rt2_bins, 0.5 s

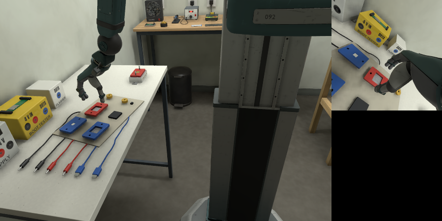R -25 -572 919, 0 0 -100, -17 -99 0, 66, tips 15 6 125, 21 87 125, 4 87 126. Base. Camera 665 -108 1334, -82 -22 -53, -22 97 -7

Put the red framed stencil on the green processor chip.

0 127 126 109 128 128 128 79 128 128 128 128 128 128 128 128 128 128 128 128
